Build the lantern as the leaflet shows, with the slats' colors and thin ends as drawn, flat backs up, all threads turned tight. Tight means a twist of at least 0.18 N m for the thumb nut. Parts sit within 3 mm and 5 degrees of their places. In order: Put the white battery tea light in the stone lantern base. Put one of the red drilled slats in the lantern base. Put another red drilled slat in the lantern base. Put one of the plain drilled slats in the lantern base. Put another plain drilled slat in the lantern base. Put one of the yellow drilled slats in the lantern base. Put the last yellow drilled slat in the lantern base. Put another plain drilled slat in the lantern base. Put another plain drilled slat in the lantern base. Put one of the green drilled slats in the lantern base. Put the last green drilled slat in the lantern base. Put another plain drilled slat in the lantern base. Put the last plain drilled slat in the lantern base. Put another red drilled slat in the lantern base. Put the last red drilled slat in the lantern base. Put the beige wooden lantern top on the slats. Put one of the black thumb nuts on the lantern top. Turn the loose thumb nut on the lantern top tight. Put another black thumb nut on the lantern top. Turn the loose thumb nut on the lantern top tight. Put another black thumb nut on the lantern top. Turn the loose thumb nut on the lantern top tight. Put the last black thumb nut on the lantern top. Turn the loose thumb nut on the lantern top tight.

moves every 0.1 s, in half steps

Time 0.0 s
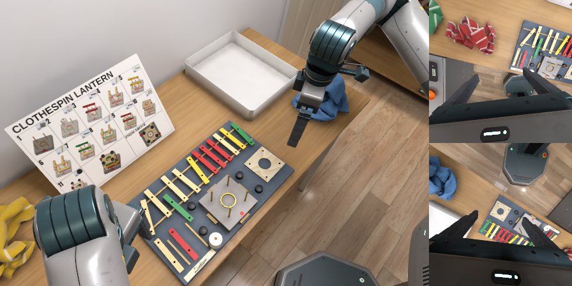C556 R562662375500600500463500407128e618608437 L465652280500600500537500593128e505597206

R502498499 L502498499
B501504500
B504514500
B508528500
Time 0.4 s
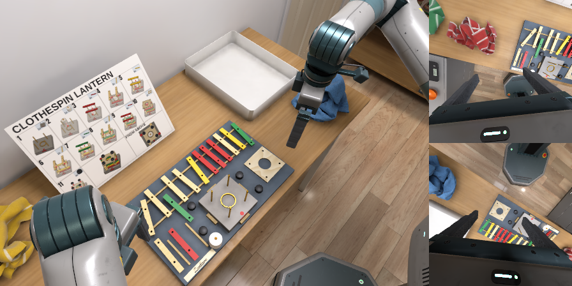C556 R560662374500600499463499407128e617608435 L463651279500600499537501593128e504597204

L497502490 B512542500
B515552500
B517559500
B517561500
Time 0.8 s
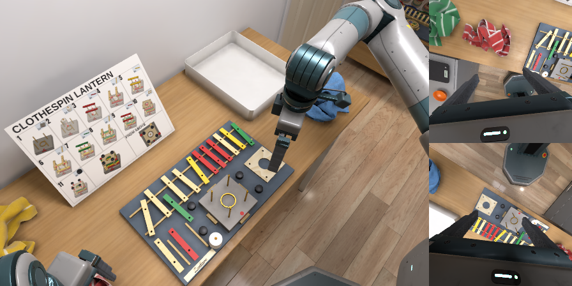C556 R545662354500600500463500407128e604608418 L448653259500600500537500593128e491597188

B517559500
B515553500
B513545501
B509534501
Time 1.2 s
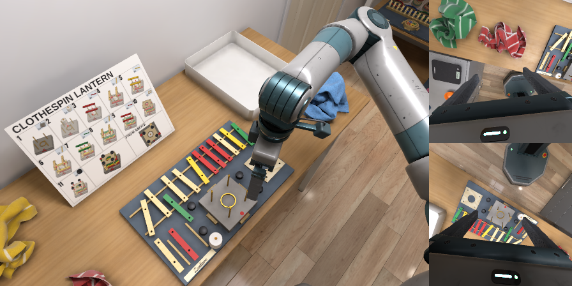C556 R532662337500600500463500407128e590608400 L435652241500600500537500593128e477597169

B506520500
hold
hold
hold
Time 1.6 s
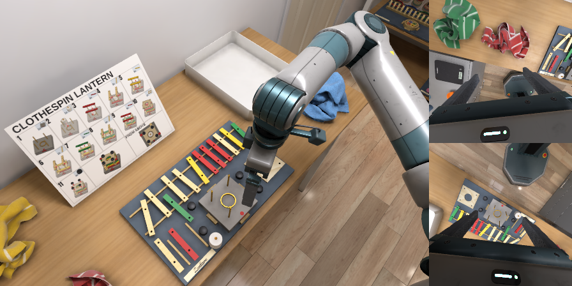C556 R531662335500600500463500407128e587609396 L434652240500600500537500593128e474597165

hold
hold
hold
hold
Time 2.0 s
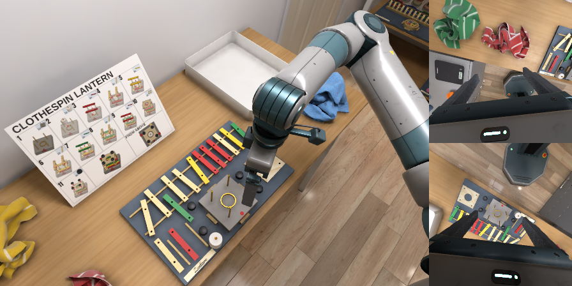C556 R530662334500600500463500407128e587608396 L433652239500600500537500593128e474597165

hold
hold
R492504491500500500460
R477516475500502500460
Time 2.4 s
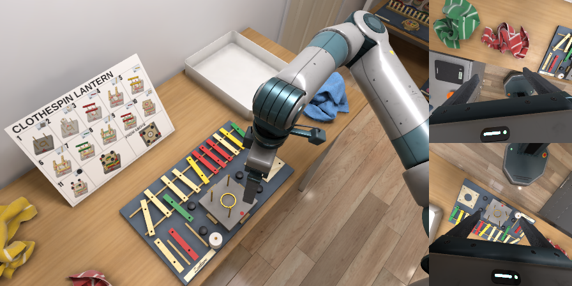C556 R530663334500600500463500407099e587608396 L433652240500600500537500593128e474597165

R447550445500502500460
R417584418500504500466
R399614399e358548440 L500500497
R398628398501504502500e363554434
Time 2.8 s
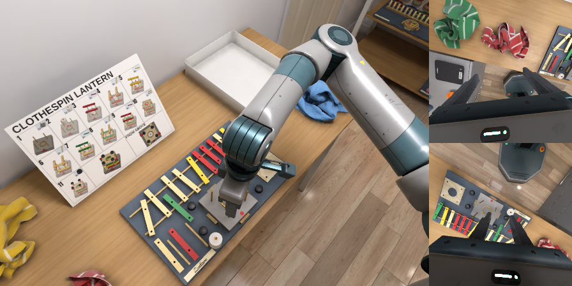C556 R516677321501600500461500408054e570613390 L433652239500600500537500593128e474597165

R423632418500504503500
R453634448
R480628475
R495620494
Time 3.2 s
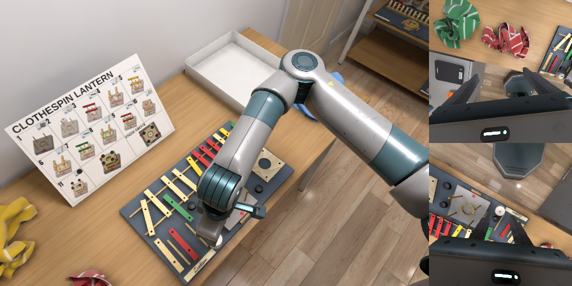C556 R507699312501600500460500408054e555624382 L433652239500600500537500593128e474597165

R500590500
R503556500
R502526499
hold
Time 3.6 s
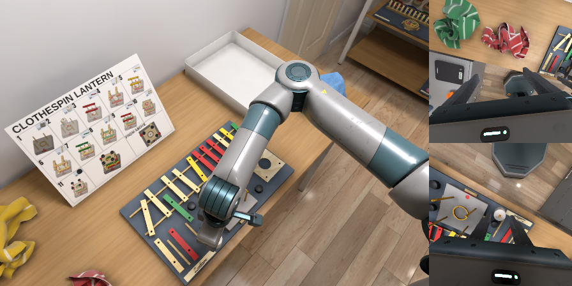C556 R507709312500600500460500408054e555632382 L433652239500600500537500593128e474597165

hold
R503500500
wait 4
R503496497
hold
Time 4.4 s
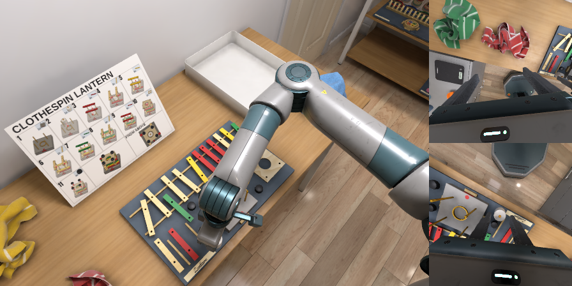C556 R507710313500600500460500408054e555633382 L433652239500600500537500593128e474597165

hold
hold
R503506500
R503514503
R503526503
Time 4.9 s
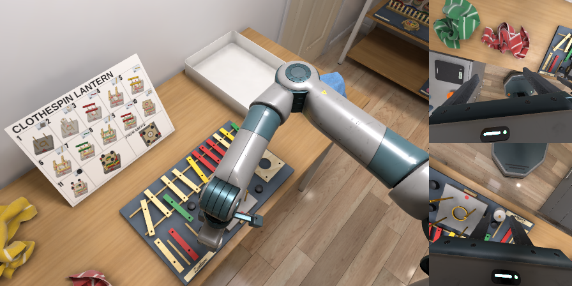C556 R507710312500600500460500408054e555633382 L433652239500600500537500593128e474597165

R503532500
R502536499
R502532499
R502524499e499512498
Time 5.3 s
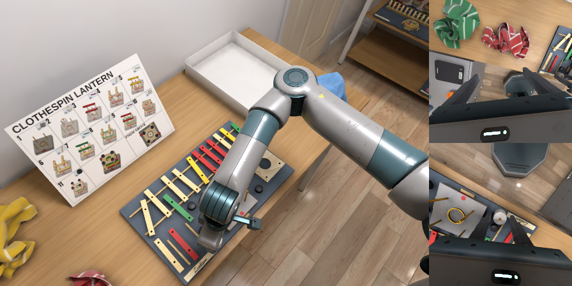C556 R507716313500600500460500408054e555637382 L433652239500600500537500593128e474597165

R503514500500500500460e499504498
R503504500501500502460
R502500499501500502460
R502500499500500500490
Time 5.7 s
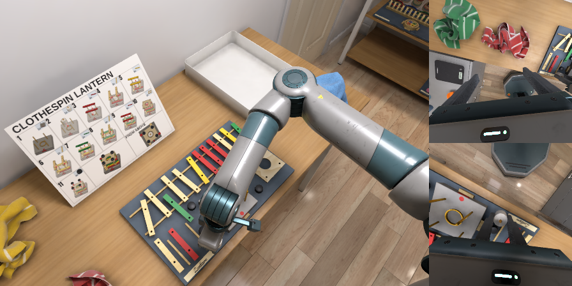C556 R508718313500600500460500408037e555637382 L433652239500600500537500593128e474597165

R502496499500500500490
R503476500500500500490
R503446503500504500500
R505400512500520500500
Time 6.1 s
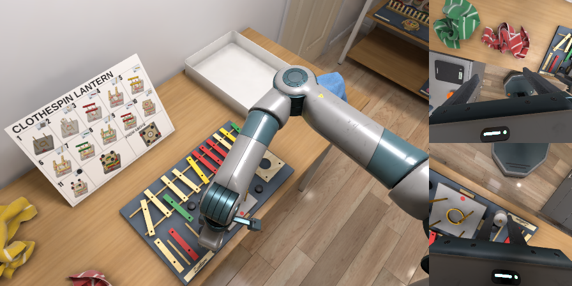C556 R507715313500600500459500409037e555635382 L433652239500600500537500593128e474597165

R510368525500542500500
R516368544500576500500e540424527
R524394561500606500500e558436536
R527438574499626498500e562462535
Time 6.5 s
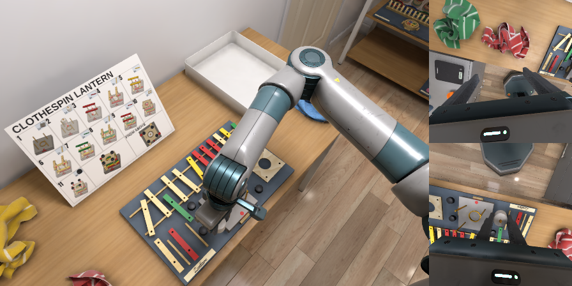C556 R509695319499600500429500430037e562623386 L433652239500600500537500593128e474597165

R528470578499634498500e566486536
R528492581499636498500e569498537
R528500578502636499500e568502535
R527514574502628499500e558508527
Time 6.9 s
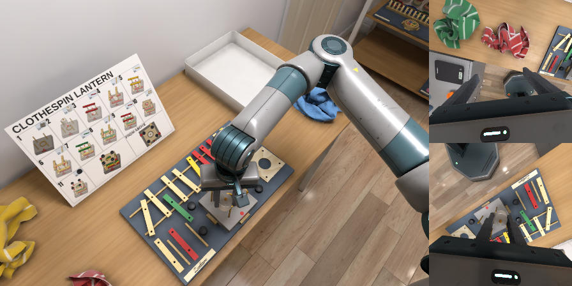C556 R514691332500600500400500501037e574621393 L433652239500600500537500593128e474597165

R524530563503614500500e549518522
R517560546503582500500e534530516
R512580527501548502500
R506574511
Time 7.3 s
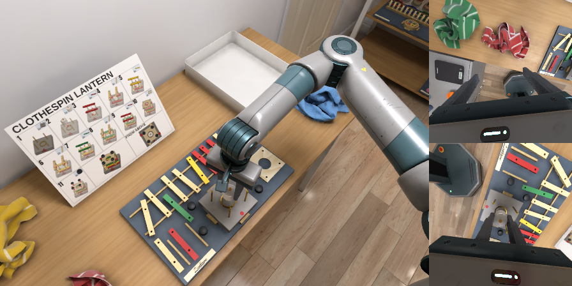C556 R517700341500600500415500553037e581625396 L433652239500600500537500593128e474597165

R503550503
R502524499
R502510499500500500500
hold
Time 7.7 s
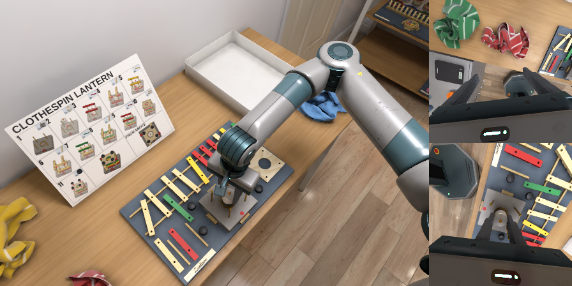C556 R517707342500600500416500555037e581629396 L433652239500600500537500593128e474597165

hold
hold
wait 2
R502502499
R503508500
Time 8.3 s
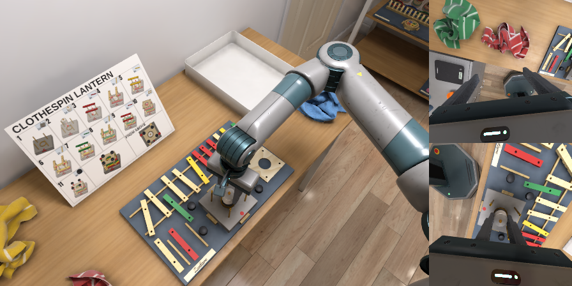C556 R517707342500600500416500555037e581629396 L433652239500600500537500593128e474597165

R503516500500502500500
R503520500
R502518499
R502516499
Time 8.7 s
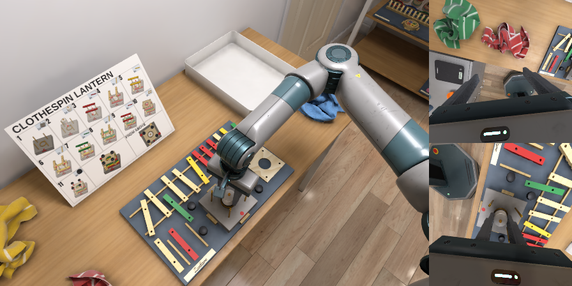C556 R517710342500600500417500555037e581631396 L433652239500600500537500593128e474597165

R502510499
hold
R502500499
hold
hold
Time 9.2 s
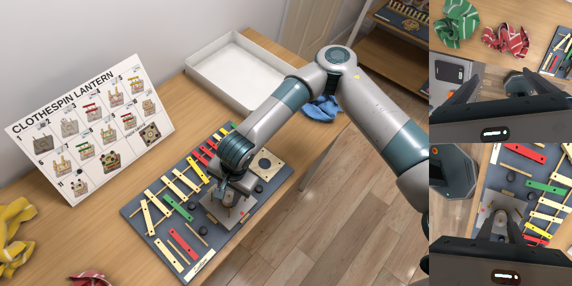C556 R517712342500600500417500555037e581632396 L433652239500600500537500593128e474597165

R502498499500500500512
hold
hold
hold
R503490497
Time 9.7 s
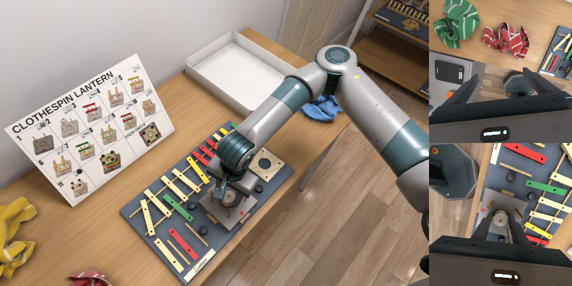C556 R517712342500600500417500556049e581632396 L433652239500600500537500593128e474597165

R503474497
R500442500
R500408503
R491402520500502500500e506450501
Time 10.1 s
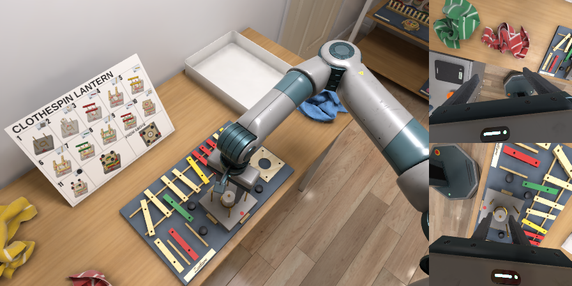C556 R517702343500600500417500556049e582628397 L433652239500600500537500593128e474597165

R475426549500508500500
R458462584500514500500
R443486614500518500500
R436500633500520500540
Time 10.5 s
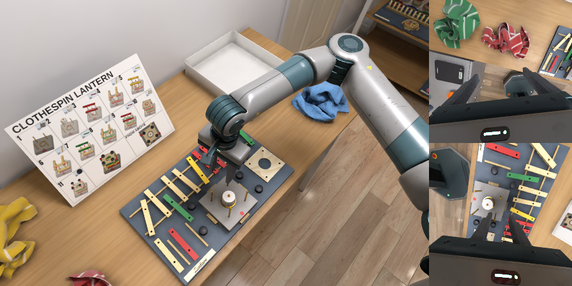C556 R509695357500600500421500562049e584624397 L433652239500600500537500593128e474597165

R434506637501520502540
R443524619501518502540
R457552587503512500535e482522494
R475580552503508500500e479532494
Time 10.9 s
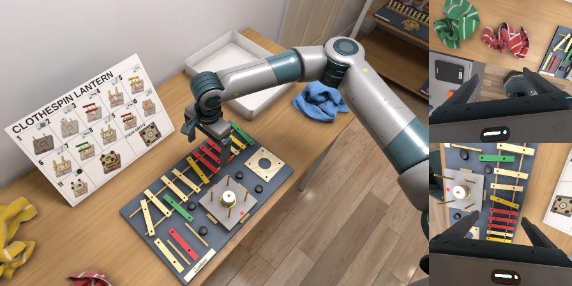C556 R500700376501600499428501569124e583626397 L433652239500600500537500593128e474597165

R488596523e485538494
R496586508
R500560500
R502530499
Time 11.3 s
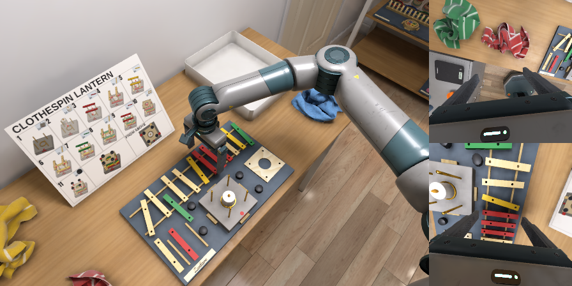C556 R499713378501600500429501570124e581632396 L433652239500600500537500593128e474597165

R500512497
hold
hold
hold
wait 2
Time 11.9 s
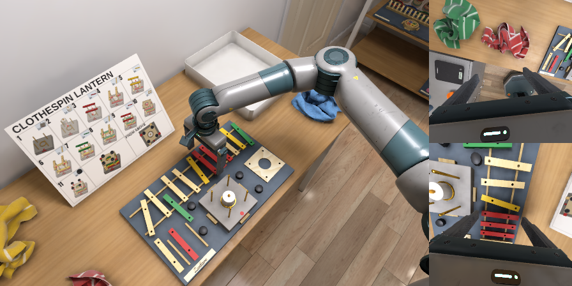C556 R499715378500600500428500570124e581633396 L433652239500600500537500593128e474597165

hold
R502496496
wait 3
R503506497
R503516497
R503524497
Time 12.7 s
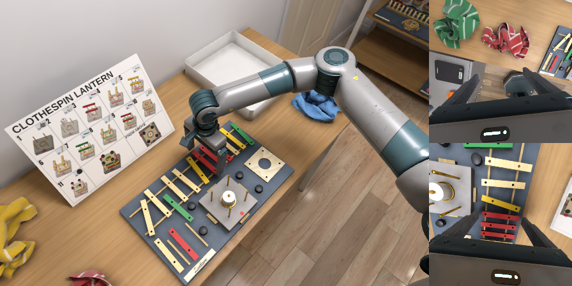C556 R499715378500600500428500570124e581633396 L433652239500600500537500593128e474597165

R502524499
R500516497
R500508497500500503460
R502502499501500502460
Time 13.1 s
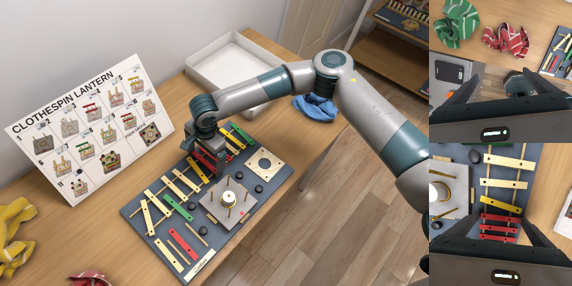C556 R499719378500600500428500570122e581635396 L433652239500600500537500593128e474597165

R502500499500500500460
R502498499500500500490
R502496499500500500490
R502484499500500500490
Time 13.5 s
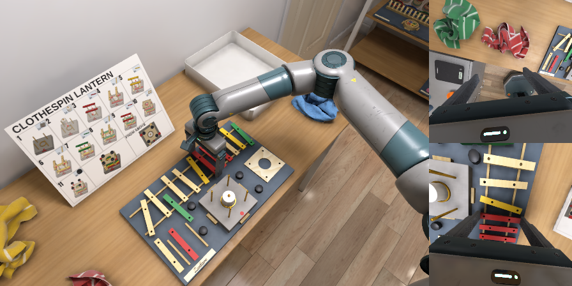C556 R499719377500600500428500570114e581635396 L433652239500600500537500593128e474597165

R503462497500502500500
R510418487500512500500
R518380472500528500500
R537370447500558500500e518440506
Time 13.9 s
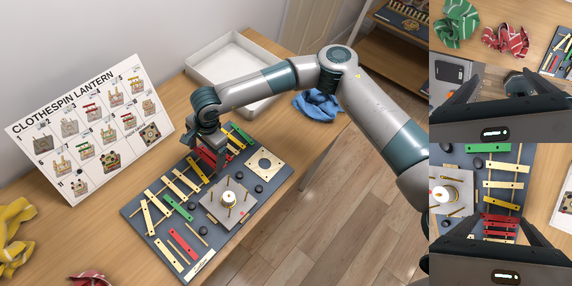C556 R500709376499600500433500574114e583630397 L433652239500600500537500593128e474597165

R550386425500582500500
R561422411499600498500
R565458406499604498500
R565484406499606498500
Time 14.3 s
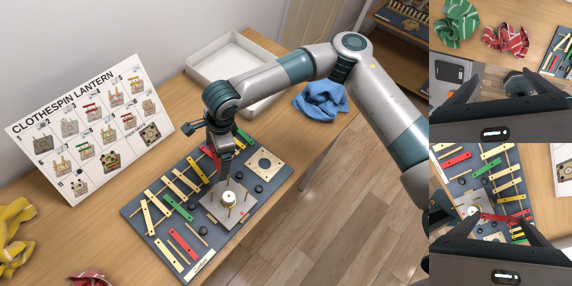C556 R509693363499600501478499598114e587623398 L433652239500600500537500593128e474597165

R566498404499606498500
R566500404499608498500e492494496
R565500406499604498500e489490496
R560498409499600498500
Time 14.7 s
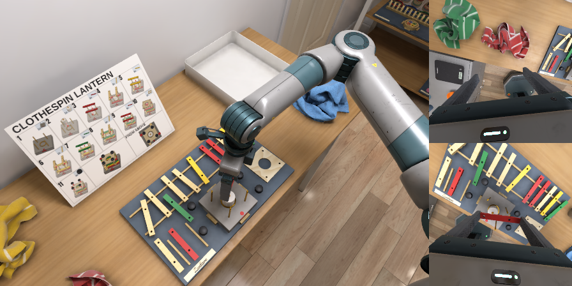C556 R519693347499600501540499592114e587622398 L433652239500600500537500593128e474597165

R548502429499578498500
R530506455497548500500
R513508479497522500500
R506510492
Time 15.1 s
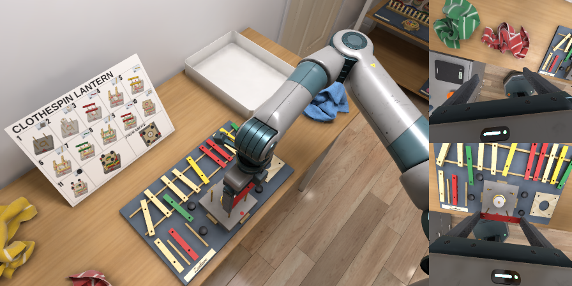C556 R525694338500600501569500572114e586622398 L433652239500600500537500593128e474597165

hold
R502504499
hold
hold
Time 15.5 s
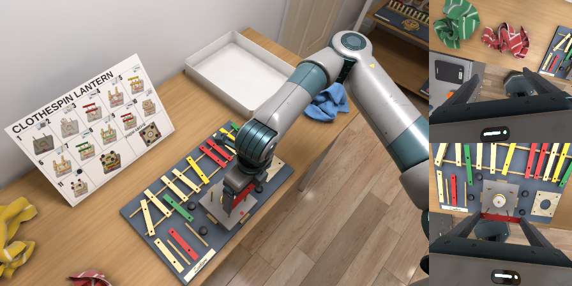C556 R525695338500600500570500572114e586622398 L433652239500600500537500593128e474597165

hold
R502500499500502500500
R500504500
R500508500
R502514499
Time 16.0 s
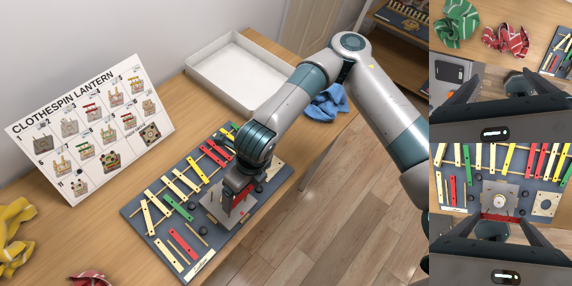C556 R525696338500600500570500571114e585623398 L433652239500600500537500593128e474597165

R502526499
R503540497
R502550499
R502554499
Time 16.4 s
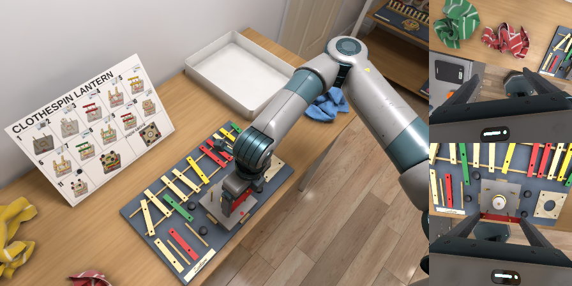C556 R525703338500600500570500571114e585626398 L433652239500600500537500593128e474597165

R502556499
R502554499e493524498
R502548499
R502540499
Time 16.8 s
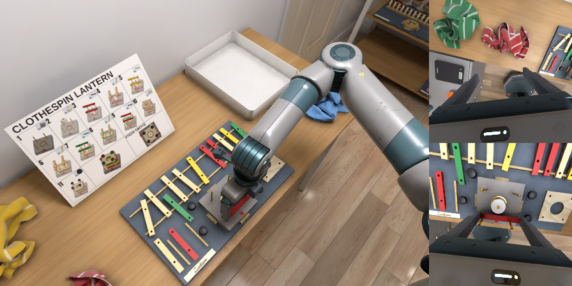C556 R525712338500600500570500571114e584630397 L433652239500600500537500593128e474597165

R503528497
R502514499
R502504499
hold
hold
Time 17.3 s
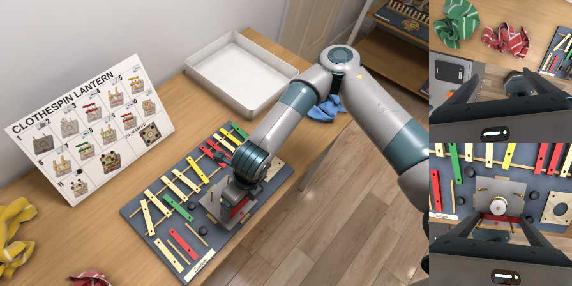C556 R525715338500600500570500571114e584632397 L433652239500600500537500593128e474597165

R502500499500500500510
R502500499500500500508
hold
hold
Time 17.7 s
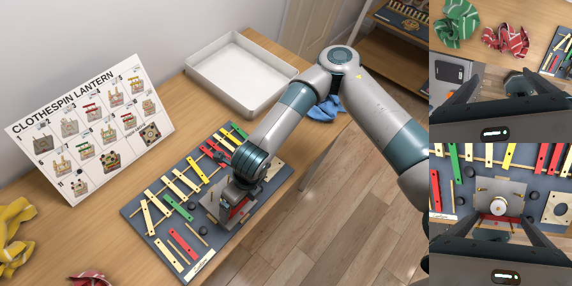C556 R525715338500600500570500571122e584632397 L433652239500600500537500593128e474597165

R502486499
R502466499
R502432499
R502394499
